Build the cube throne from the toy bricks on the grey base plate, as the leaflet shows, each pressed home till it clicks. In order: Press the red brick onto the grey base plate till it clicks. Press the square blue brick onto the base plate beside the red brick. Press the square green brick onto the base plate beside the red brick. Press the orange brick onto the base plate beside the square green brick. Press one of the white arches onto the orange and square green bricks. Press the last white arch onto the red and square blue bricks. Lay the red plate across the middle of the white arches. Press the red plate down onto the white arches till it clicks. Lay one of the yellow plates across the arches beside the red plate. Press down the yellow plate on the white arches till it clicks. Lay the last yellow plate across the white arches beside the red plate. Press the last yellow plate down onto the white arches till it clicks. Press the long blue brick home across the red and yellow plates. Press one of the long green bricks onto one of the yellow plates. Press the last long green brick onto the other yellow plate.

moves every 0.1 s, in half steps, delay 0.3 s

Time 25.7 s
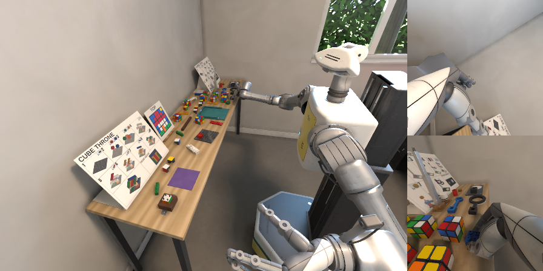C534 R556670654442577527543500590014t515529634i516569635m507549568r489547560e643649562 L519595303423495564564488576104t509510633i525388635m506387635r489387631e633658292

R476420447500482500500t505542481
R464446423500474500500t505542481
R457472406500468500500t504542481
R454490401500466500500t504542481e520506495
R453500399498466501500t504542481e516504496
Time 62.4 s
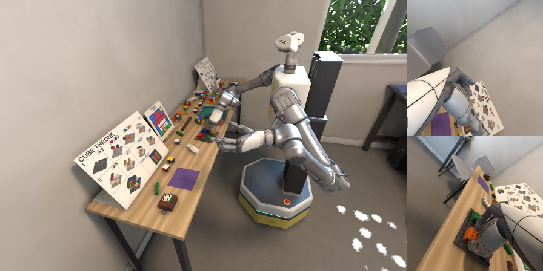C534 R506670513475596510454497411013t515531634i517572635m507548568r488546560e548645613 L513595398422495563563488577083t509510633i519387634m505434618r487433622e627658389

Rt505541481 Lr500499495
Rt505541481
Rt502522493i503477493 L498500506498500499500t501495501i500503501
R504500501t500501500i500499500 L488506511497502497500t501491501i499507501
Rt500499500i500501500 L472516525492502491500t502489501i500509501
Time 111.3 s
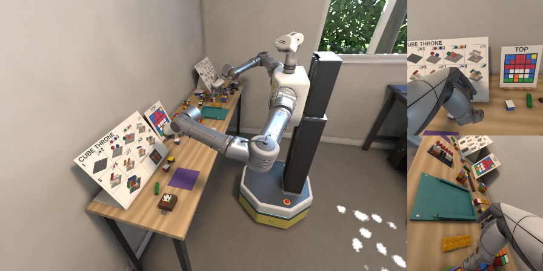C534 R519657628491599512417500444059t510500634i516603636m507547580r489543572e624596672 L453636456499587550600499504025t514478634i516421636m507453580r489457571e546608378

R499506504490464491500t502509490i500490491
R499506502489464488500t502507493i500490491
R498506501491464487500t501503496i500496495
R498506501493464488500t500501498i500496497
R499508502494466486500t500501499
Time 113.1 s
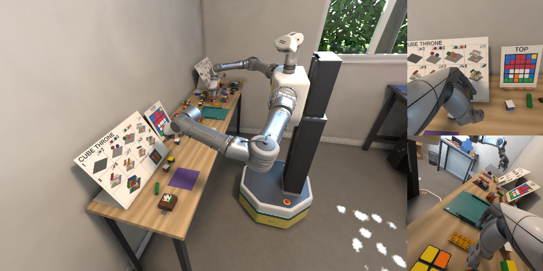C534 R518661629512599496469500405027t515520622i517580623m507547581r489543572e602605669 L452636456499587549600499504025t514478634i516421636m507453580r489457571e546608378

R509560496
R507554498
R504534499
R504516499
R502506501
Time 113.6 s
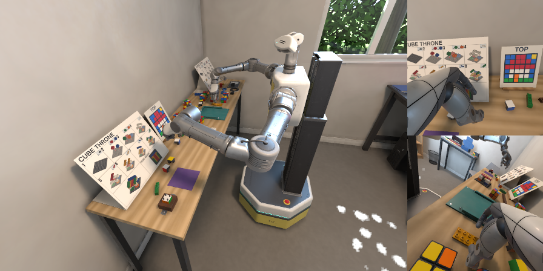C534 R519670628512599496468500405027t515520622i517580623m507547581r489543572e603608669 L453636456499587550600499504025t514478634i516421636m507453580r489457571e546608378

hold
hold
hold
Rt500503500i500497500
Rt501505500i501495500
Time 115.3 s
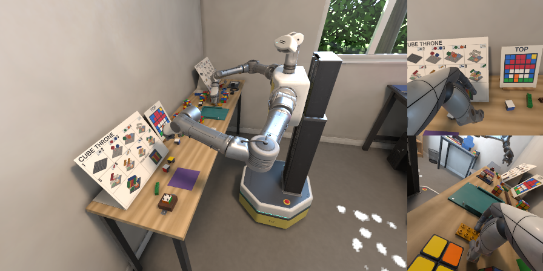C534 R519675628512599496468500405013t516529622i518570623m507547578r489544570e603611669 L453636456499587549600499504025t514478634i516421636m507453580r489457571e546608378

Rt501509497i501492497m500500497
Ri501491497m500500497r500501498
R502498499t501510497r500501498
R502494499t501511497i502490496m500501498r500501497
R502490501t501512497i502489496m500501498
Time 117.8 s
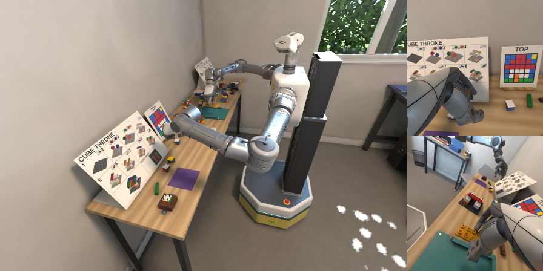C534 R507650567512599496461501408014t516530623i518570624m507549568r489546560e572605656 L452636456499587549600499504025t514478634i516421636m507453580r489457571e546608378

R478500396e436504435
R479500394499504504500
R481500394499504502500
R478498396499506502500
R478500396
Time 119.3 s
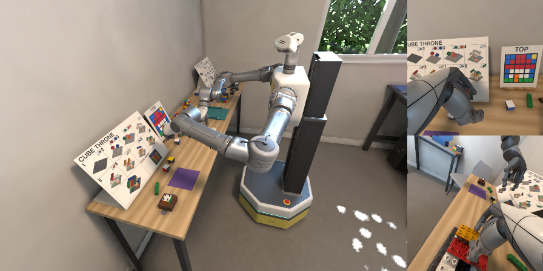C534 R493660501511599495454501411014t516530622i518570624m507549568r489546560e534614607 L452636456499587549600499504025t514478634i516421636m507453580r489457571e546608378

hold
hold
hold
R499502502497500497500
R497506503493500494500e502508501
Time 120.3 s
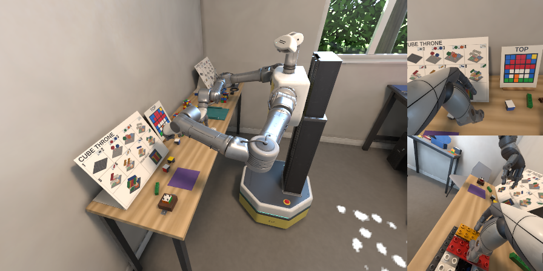C534 R492662502513599492453499412014t516530622i518570624m507549568r489546560e535616608 L452636456499587550600499504025t514478634i516421636m507453580r489457571e546608378

hold
R502504501t501513497
R502504501498500499500
hold
hold
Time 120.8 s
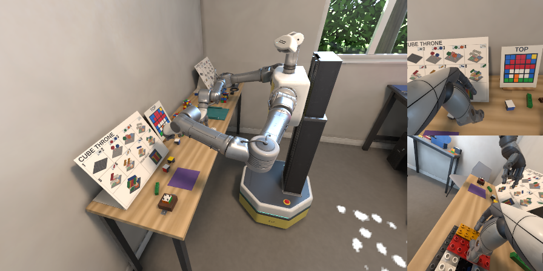C534 R492663502513599492453499412014t516530622i518570624m507549568r489546560e535616608 L453636456499587550600499504025t514478634i516421636m507453580r489457571e546608378

R502502501t501507498i501493497
Rt500499500i500499500
Ri500501500
R502500501t500499500
R504494501t500498501i500502500
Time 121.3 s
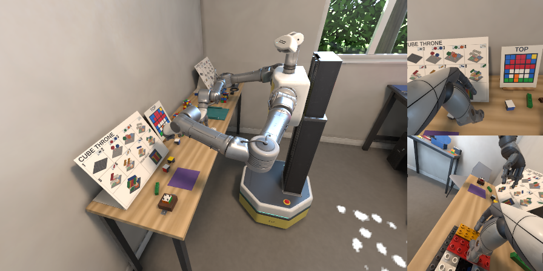C534 R492663502514599492453499412014t516530622i518570624m507549568r489546560e535617608 L453636456499587550600499504025t514478634i516421636m507453580r489457571e546608378

R504488501i500502500
R502476501t499496500i499505499m500499502r500499502
R502468501t500498500m500499506r500498505
R502472501i500502500m500500506r500499506
R504482501m500500507r500499506
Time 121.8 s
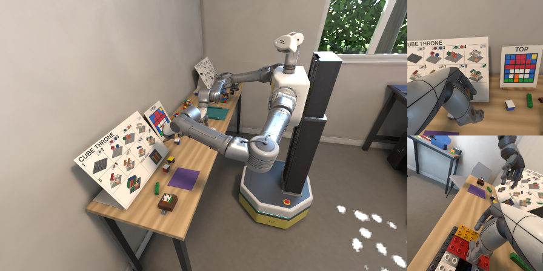C534 R492661502514599491453499412017t516528622i518573624m507549568r489546561e535616608 L452636456499587550600499504025t514478634i516421636m507453580r489457571e546608378

Rm500499506r500499505
R502496501m500499505r500499504
hold
hold
hold
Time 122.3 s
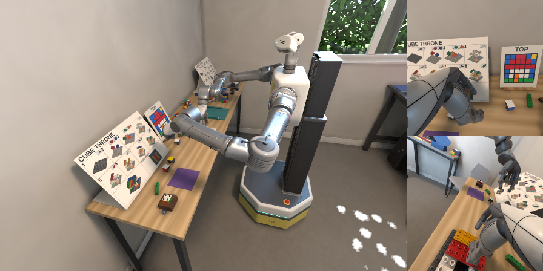C534 R492657502513599491453499412019t516526622i518576624m507547578r489544569e535613609 L452636456499587550600499504025t514478634i516421636m507453580r489457571e546608378

Rt501509502i499510503m500500506r500500502
Rt505533503i500534505m498511534r500499517
Rt510558493i504558495m497557555r497527551
Rt512562481i509561480m498605529r493582550
Rt510545477i509540478m500602491r493604516
Ri508518486r495582480
Rt502508492i504505495m501512491r499527485
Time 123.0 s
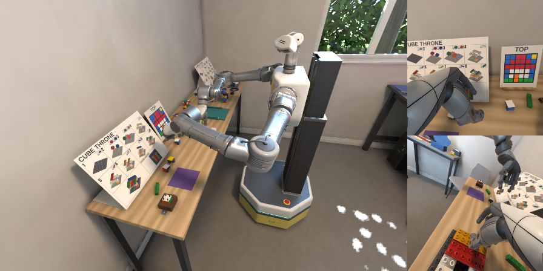C534 R492656502513599491453499412013t521558626i518613629m504563620r489545597e535613608 L452636456499587550600499504025t514478634i516421636m507453580r489457571e546608378

Rt500499500i498489510m500491507r500504496
Rt498486501i490458528m499449522r501473516
Rt495468495i491424529m500404500r504427513
Rt494454486i494422515m502407463r507401475
Rt495460484i500443500m503445449r507428447
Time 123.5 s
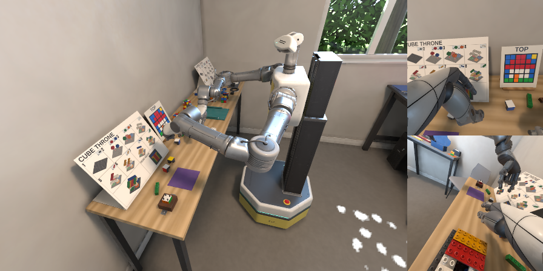C534 R492656502513599491453499412035t530602604i528650610m505658618r481649613e535613608 L452636456499587550600499504025t514478634i516421636m507453580r489457571e546608378

Rt498480487i501473497m502484468r503473451
Rt499492496
Rt500496498i500498500m500499494r500500493
R501498502i500495498m500500496
R498502508
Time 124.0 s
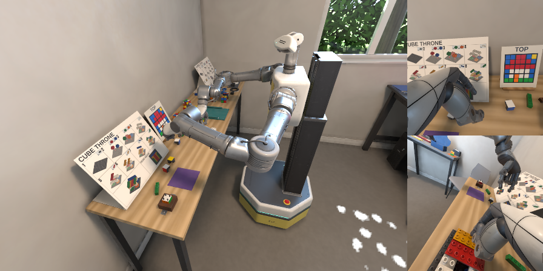C534 R492656502513599491453499412000t523552589i518557636m506548586r489543579e535613608 L452636456499587550600499504025t514478634i516421636m507453580r489457571e546608378

R494508513502500499500t500500499i500499500
R495506509
Ri500502501
hold
hold
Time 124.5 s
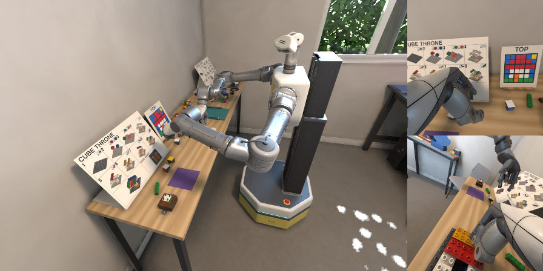C534 R491657503514599492453499412000t522547587i519550634m507547581r489543572e535613609 L452636456499587550600499504025t514478634i516421636m507453580r489457571e546608378

R502504501499502502500
R501510498
R500512500
R502512501
R502516501
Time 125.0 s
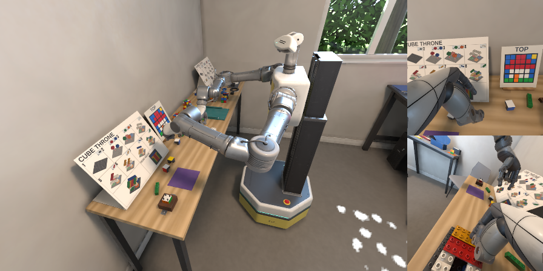C534 R491658503514599492452500412000t523548587i519552635m507547581r489543572e535613609 L452636456499587550600499504025t514478634i516421636m507453580r489457571e546608378

R502524501
R503532503i499503501
R505536504
R505536506i499506502
R504532507
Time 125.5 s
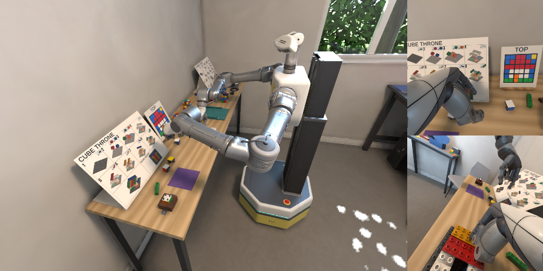C534 R490661502513599491452499412000t523548587i519549634m507547581r489543572e535616608 L453636455499587550600499504025t514478634i516421636m507453580r489457571e546608378

R506520508
R506506508
R505492506i498507502e498486501
R503480503i498507502
R504480501i498507502
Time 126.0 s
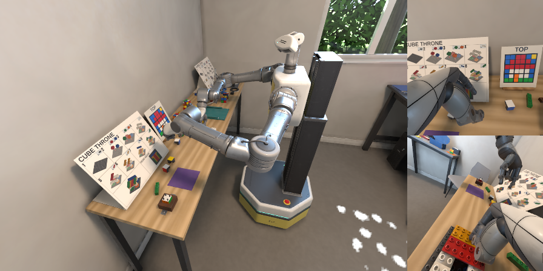C534 R490661502513599491452498412000t522547587i519548633m507547581r489543572e535616608 L453636455499587550600499504025t514478634i516421636m507453580r489457571e545608378

Ri500502501
Ri500499500
Ri501497499
R502496501i500498499
R502484501
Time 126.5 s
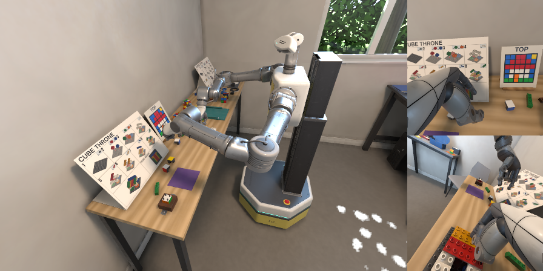C534 R491658503513599492452499412000t523548587i518555636m507547581r489543572e535613609 L453636456499587550600499504025t514478634i516421636m507453580r489457571e546608378

R500470506
R493460531501498502500i500502501
R483456559501496504500
R473468584502496507500
R469486599504496507500
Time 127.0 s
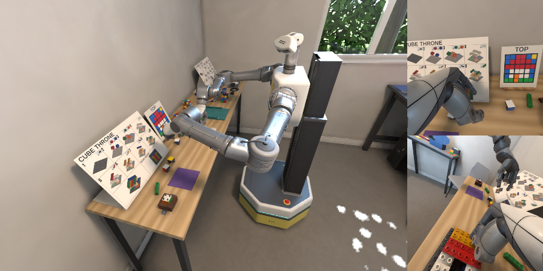C534 R490656503513599492452500412000t523548587i519550634m507547581r489543572e534611609 L452636455499587550600499504025t514478634i516421636m507453580r489457571e546608378

R468498603504496507500
R466498603504496507500
R465498604504494507500
R468500603504494507500e526494541
R468498603504496507500e523490536
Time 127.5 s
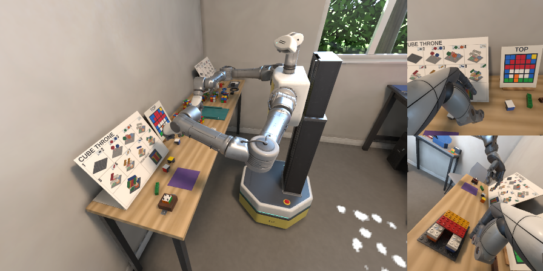C534 R483650525508600495455499411000t523548587i519551634m507547581r489543572e540607622 L452636456499587550600499504025t514478634i516421636m507453580r489457571e546608378

R468498603506496508500
R467498605506496508500
R467498605504496507500
R468500603504496507500
R466500603504496507500
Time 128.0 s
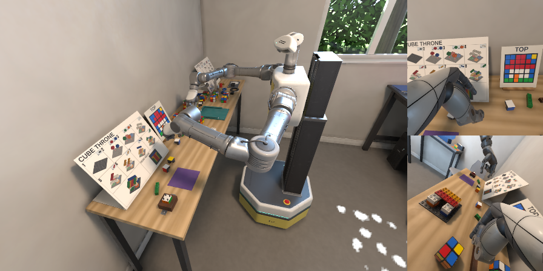C534 R473650553501600498460499409000t523548587i519552634m507547581r489543572e548606634 L453636456499587550600499504025t514478634i516421636m507453580r489457571e546608378

R464502602504496507500
R461508597504496507500
R454520580504496507500e486504483
R448530562
R456528537
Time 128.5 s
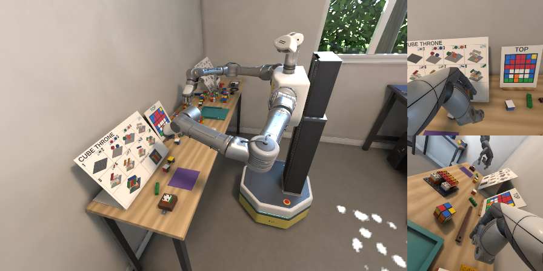C534 R463650581494600502463499407000t523548587i519552634m507547581r489543572e552607639 L452636456499587550600499504025t514478634i516421636m507453580r489457571e546608378

R473524515
R489510503501500502500
hold
hold
hold
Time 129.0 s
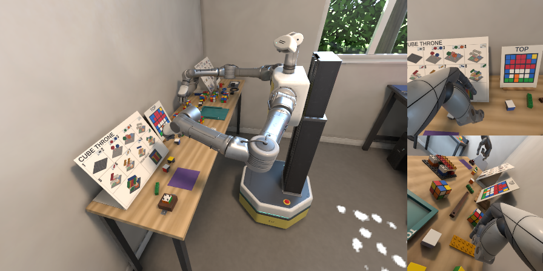C534 R451657595491600503465499406000t523548587i519552634m507547581r489543572e548609633 L452636456499587550600499504025t514478634i516421636m507453580r489457571e546608378

hold
R497512503
R490526505
R484544506
R481556507502500501500
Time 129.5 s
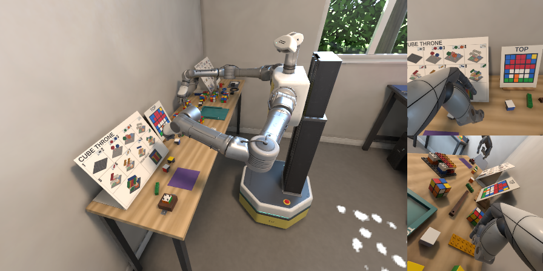C534 R451657595490599503465499406000t523548587i519552634m507547581r489543572e548609633 L452636456499587550600499504025t514478634i516421636m507453580r489457571e546608378

R486550504
R495534503
R501520502
R506510502
R507502496
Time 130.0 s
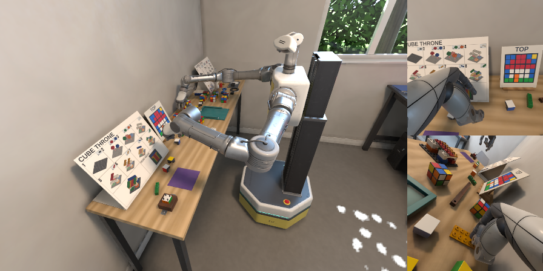C534 R446670596491599503466500406000t523548587i519552634m507547581r489543572e544614627 L452636456499587550600499504025t514478634i516421636m507453580r489457571e546608378

R514502489
R518502480e505502510
R524500476e508500515
R521500479i499502501
R517500484i499503501
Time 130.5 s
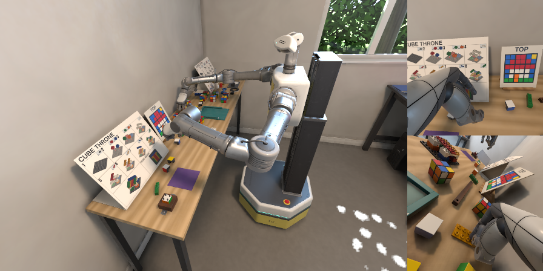C534 R448672595490599504465500406000t523548587i519550634m507547581r489543572e545616627 L452636456499587550600499504025t514478634i516421636m507453580r489457571e546608378

R511492491
R505484497
R502480501499498498500
R504480501497496495500i500499500
R504472499497494489500
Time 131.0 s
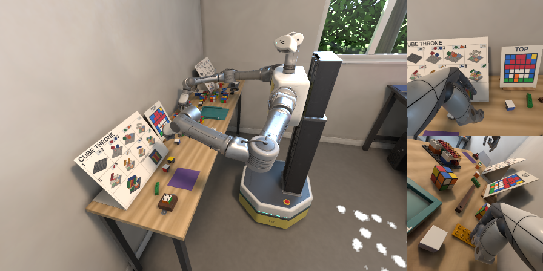C534 R451671590490599504465500406000t523548587i518553635m507547581r489543572e547616631 L452636456499587550600499504025t514478634i516421636m507453580r489457571e546608378

R504462501496490486500
R506456500494488484500
R506458500496488484500
R505466497498492487500
R506480500498494491500
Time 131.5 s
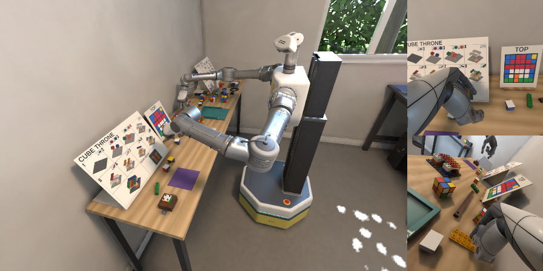C534 R452664590498600501471500404000t523548587i519552635m507547581r489543572e544612627 L452636456499587550600499504025t514478634i516421636m507453580r489457571e546608377

R506490502
hold
hold
hold
hold
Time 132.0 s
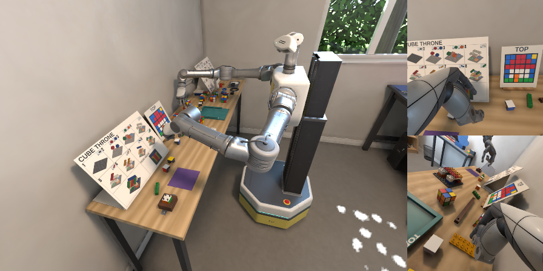C534 R453658590507600499477500403000t523548587i519552635m507547581r489543572e539607619 L452636456499587550600499504025t514478634i516421636m507453580r489457571e546608378

Rt499500508i499509502
Rt496492532i498528505
Rt490467545i497547502
Rt488448535i499548497
Rt491455514i500531495
Rt496473500
hold
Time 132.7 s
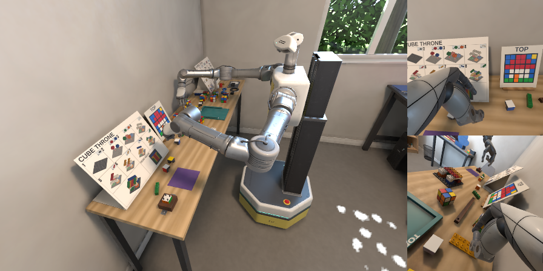C534 R452658590507600499477500403010t518538620i516581639m507547581r489543572e538606619 L452636456499587550600499504025t514478634i516421636m507453580r489457571e546608377

Rt499496499
Rt500501500i500494501
Rt501505500i500491501
R504500501499502502500t501508501i500489501
R504502501t501509500i500490500
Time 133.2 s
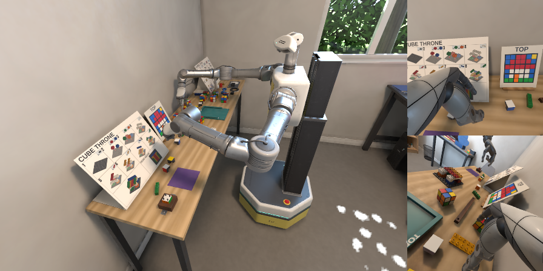C534 R452658590507600499477500403073t509491633i516612634m507547581r489543572e538606619 L452636456499587550600499504025t514478634i516421636m507453580r489457571e546608377

R504504501499502502500t501507500i500490497
R502506501501502504500i500490494
R504508501501502504500t501503499i500491491
R504508501501502504500t501506499i500491491
R503506503501502504500t502509496i500496495
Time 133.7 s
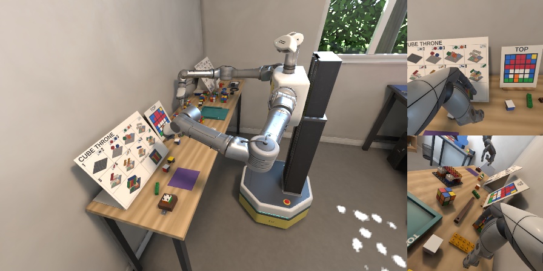C534 R452659590506600499476500403053t511502635i516595635m507547581r489543572e539607620 L452636456499587550600499504025t514478634i516421636m507453580r489457571e546608377

Rt502510493i500496498
R504502501499502502500t502510490
Rt502508494i500500499
Rt500503501i501495499m500500499r500500499
Rt499497502i500499500
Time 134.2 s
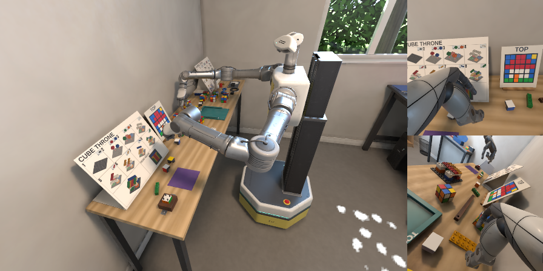C534 R452661590502600500474500403036t513512630i516583624m507547581r489543572e541609623 L452636456499587550600499504025t514478634i516421636m507453580r489457571e546608377

Rt500500497
R504500501t501503496i500502500
R504510501t500504499i500496499
R504526501500498500500t500500499i500501500m500500501r500500501
R504546501t500500499i500499500e494516484
